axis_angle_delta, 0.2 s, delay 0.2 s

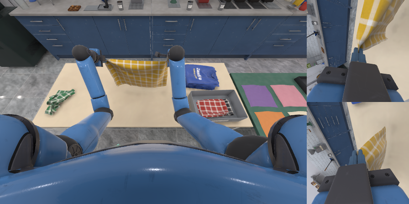R 674 -107 374, 67 0 -74, -74 0 -67, 6. L 675 341 376, 68 0 -74, -74 1 -68, 3. Base. Head 0 62. Camera 95 0 863, 47 0 -88, 0 -100 0

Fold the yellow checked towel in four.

right gripper: 0.0
left position: 0.0 0.0 0.0; gripper: 0.4
base: 0.0 0.0 0.0
